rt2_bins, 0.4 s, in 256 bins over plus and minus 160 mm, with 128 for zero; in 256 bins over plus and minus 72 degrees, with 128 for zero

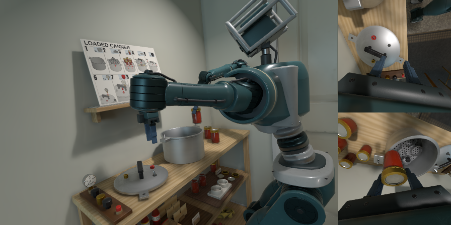R 437 -69 254, 34 18 -92, -47 88 0, 57. L 395 329 202, -2 1 -100, -94 35 2, 50. Base. Camera -151 789 397, 68 -73 -13, -74 -67 -12

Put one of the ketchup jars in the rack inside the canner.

0 160 194 128 128 128 124 146 128 128 128 128 128 128 139 128 128 128
